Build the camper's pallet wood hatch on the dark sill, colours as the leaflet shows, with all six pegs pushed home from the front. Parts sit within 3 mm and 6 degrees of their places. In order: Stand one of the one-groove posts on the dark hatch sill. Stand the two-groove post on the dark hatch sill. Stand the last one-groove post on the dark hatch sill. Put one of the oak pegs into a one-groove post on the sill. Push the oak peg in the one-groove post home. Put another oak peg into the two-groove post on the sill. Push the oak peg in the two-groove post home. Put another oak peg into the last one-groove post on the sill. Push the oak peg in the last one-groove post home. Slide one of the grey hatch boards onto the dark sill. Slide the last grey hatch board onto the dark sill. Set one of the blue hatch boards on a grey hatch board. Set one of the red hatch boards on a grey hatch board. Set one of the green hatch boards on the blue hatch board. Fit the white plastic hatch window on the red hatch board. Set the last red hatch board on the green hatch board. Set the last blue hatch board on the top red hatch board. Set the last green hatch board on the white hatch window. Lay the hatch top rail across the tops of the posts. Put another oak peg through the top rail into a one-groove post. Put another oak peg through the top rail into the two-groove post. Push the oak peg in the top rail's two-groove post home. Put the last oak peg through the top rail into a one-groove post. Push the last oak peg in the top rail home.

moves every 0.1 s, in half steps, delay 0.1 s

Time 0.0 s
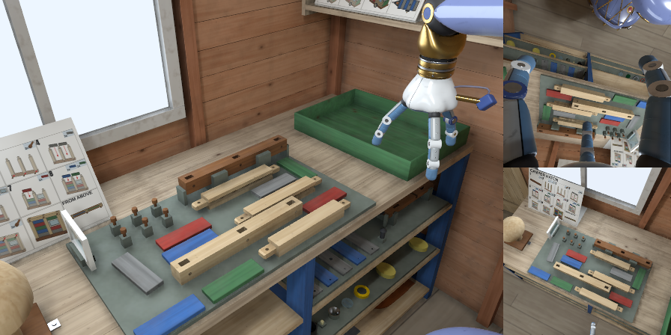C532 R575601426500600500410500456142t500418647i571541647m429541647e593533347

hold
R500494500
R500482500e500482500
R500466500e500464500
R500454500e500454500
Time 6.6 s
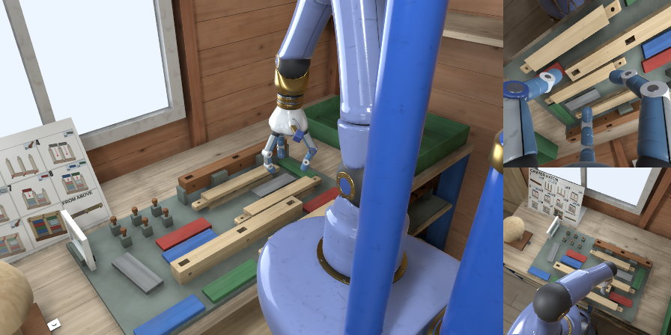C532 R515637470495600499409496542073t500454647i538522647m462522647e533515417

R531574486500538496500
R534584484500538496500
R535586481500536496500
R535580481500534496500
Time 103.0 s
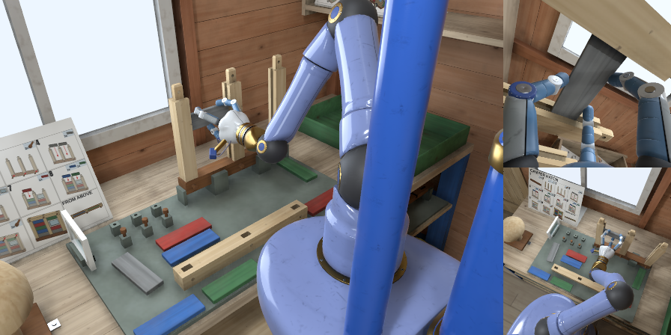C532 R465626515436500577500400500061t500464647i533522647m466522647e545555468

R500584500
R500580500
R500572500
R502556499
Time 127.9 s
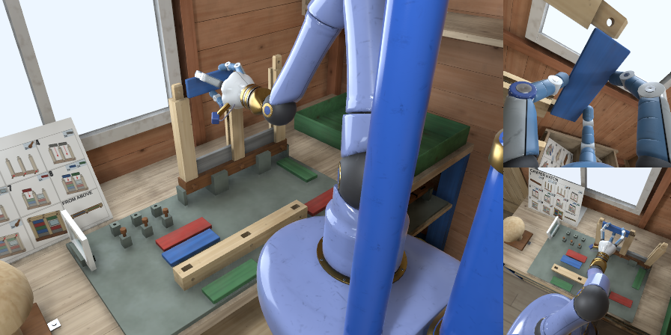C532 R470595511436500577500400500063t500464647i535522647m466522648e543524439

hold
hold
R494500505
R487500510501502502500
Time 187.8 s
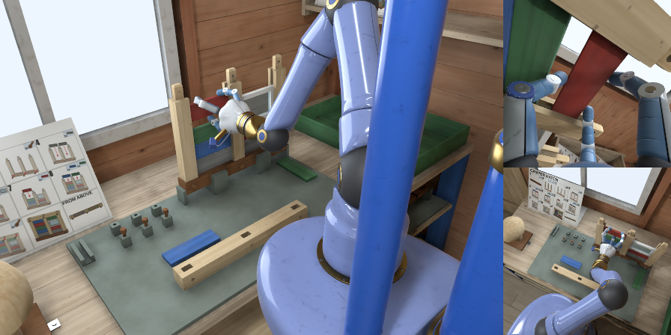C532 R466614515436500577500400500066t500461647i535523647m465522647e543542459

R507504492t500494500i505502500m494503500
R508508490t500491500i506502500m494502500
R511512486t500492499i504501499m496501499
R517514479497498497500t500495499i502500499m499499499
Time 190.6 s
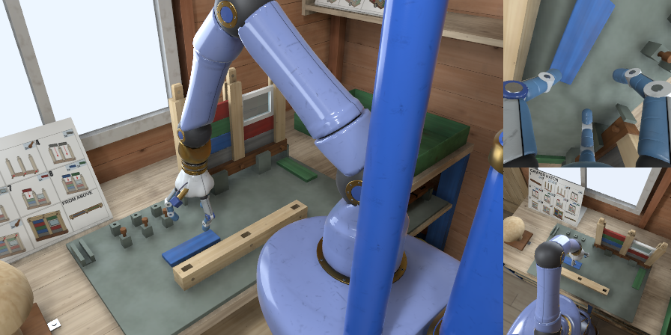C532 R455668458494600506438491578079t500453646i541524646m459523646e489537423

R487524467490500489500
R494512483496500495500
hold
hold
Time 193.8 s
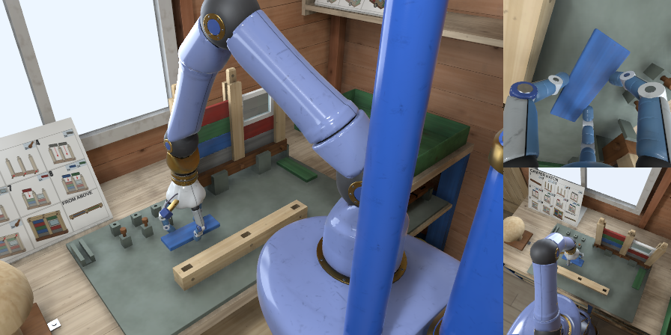C532 R454663458489599510437485577063t500464648i534522647m465522647e492534422

R516424559525496526500
R514424559525496526500
R517424560525496526500
R516424559528496527500
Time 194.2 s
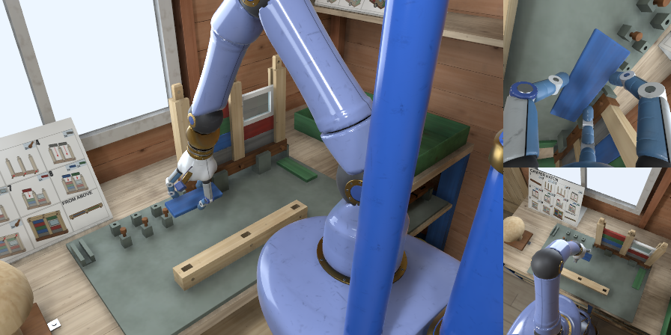C532 R457649470473593525440463571063t500464648i534522647m465522647e507524421

R517424556528498527500
R517422556526498528500
R516420554525498526500
R515420552526500528500
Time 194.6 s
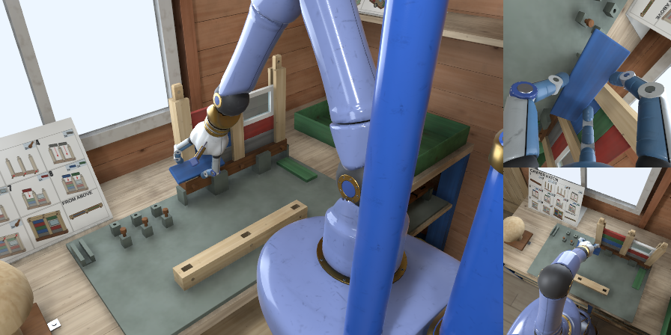C532 R460632482455579541448439560063t500464648i534522647m465522647e524518423

R515418546526500528500
R514418544526502528500
R514418540526502528500
R515420537526504528500
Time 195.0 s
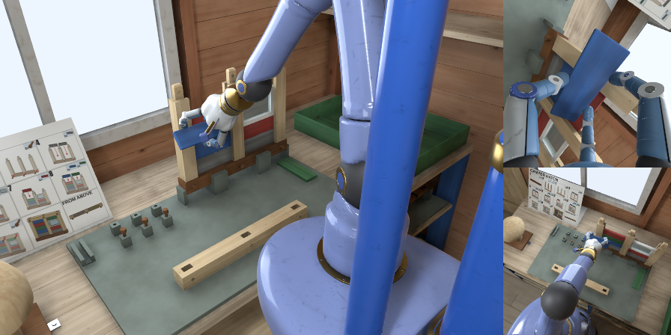C532 R463612493441557557464418545063t500464648i534522647m465522647e536515419

R516428534527504525500
R514438535529506524500
R513452538529506524500
R516464539531506523500
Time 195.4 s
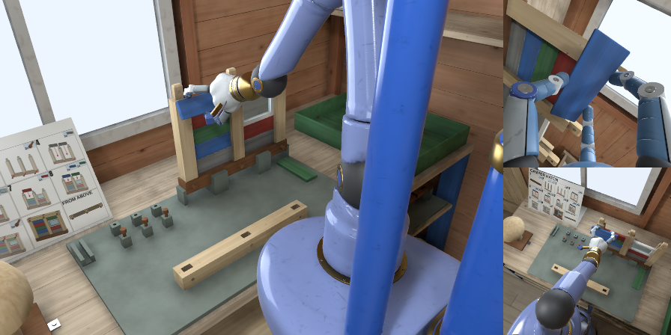C532 R466599500436534569481406528063t500464648i534522647m465522647e538514417

R516476539531506523500
R513486538532506521500
R512492534528506518500
R511494528525506515500
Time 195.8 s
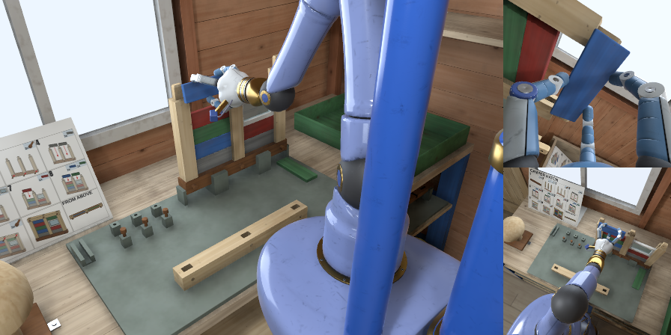C532 R468595508435510576495401509063t500464648i534522647m465522647e538519429

R509496520518504511500
R506498513512502508500
R503500507
hold
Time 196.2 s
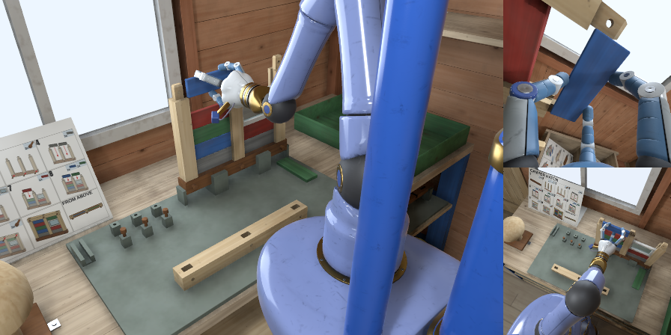C532 R469595510436502577499400501063t500464648i534522647m465522647e538522436

R500500500501500502500
R500500500
hold
hold
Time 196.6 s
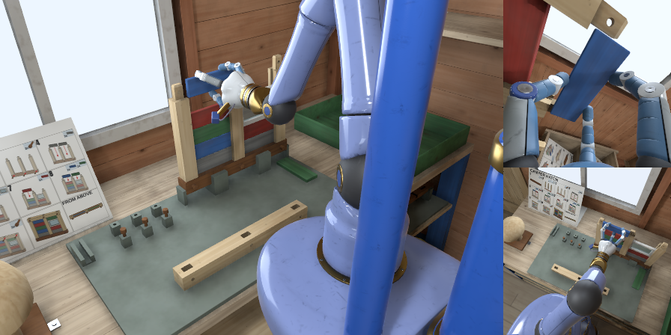C532 R469595511436501577500400501063t500464648i534522647m465522647e538522436

R494500505
R489502510499502498500
R486502513
R486502513
R487500515
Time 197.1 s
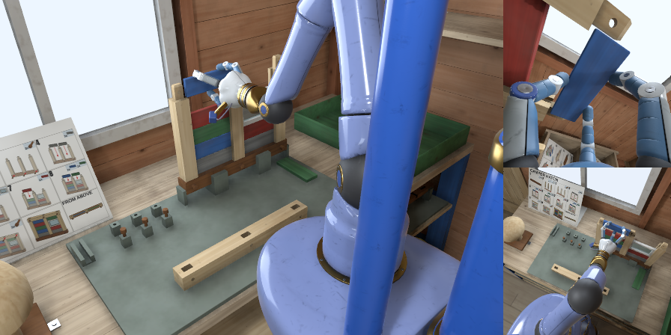C532 R467595513437501577499400501063t500464648i534522647m465522647e537523438

R489500514
hold
R499502503
R500506500
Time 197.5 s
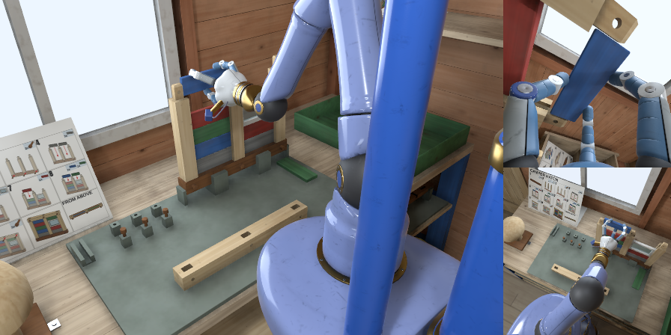C532 R465595515437502577499400501063t500464648i534522647m465522647e536524439

R500510500
R500512500
R500512500
hold
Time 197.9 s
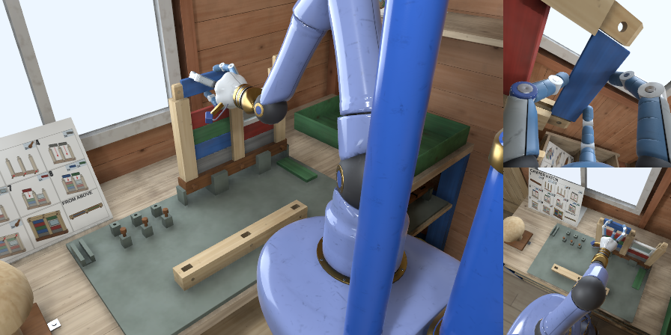C532 R465597515437502577499400501063t500464648i534522647m465522647e536526441

hold
hold
R500508500
R502518499500498500500
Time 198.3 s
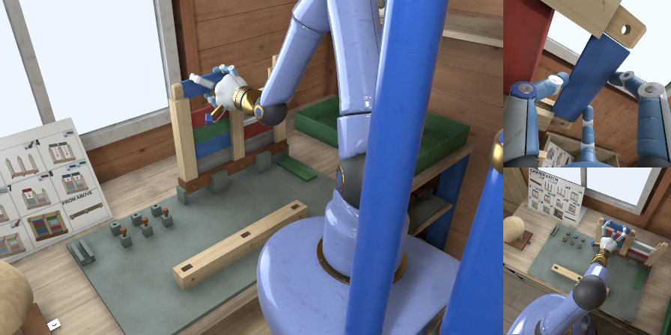C532 R465598515437502577499400501063t500464648i534522647m465522647e536526442

R502520499
R501516497
R499510498
hold
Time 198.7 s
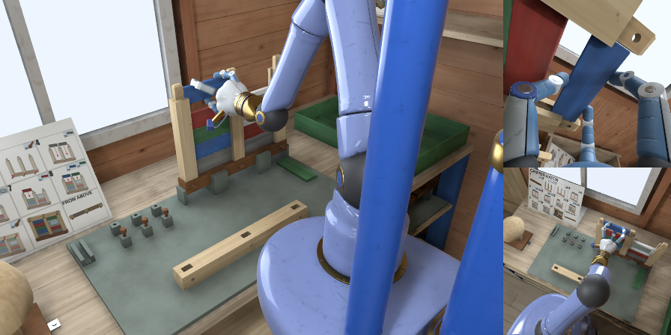C532 R465602515436502577499400501063t500464648i534522647m465522647e536529445

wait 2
R500500500
Rt500502499i500498499m500499499
R502500499t500501500i500499500m500499500
Rt500499500i501500500m499500500
R502500499i501500500m499500500
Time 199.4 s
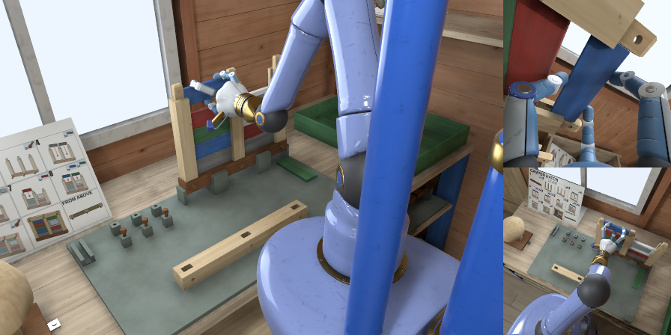C532 R466602515436502577499400501065t500462648i535522647m465522647e536529445

R501502497t500499500i502501500m498501500
R504502494t500499500i503501500m497501500
R507504492t500494499i506503500m494502500
R512508488t500489499i507503500m493503500
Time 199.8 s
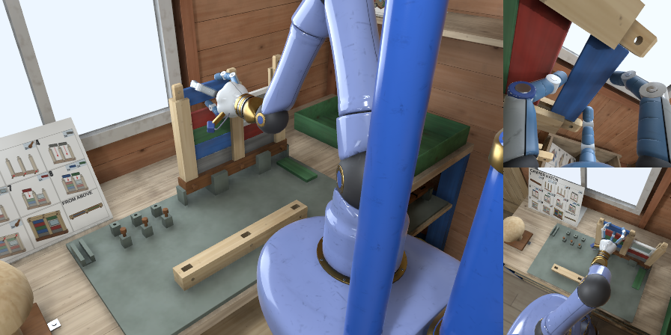C532 R466603514436502577499400501071t500459648i538524647m462523647e536529445

R513510485501500497500t500491498i504501499m496501499
R518512481500498491500t500496499i501499499m499500499
R521512479500496485500t500501499
R522516485498492477500t500502500m501499500
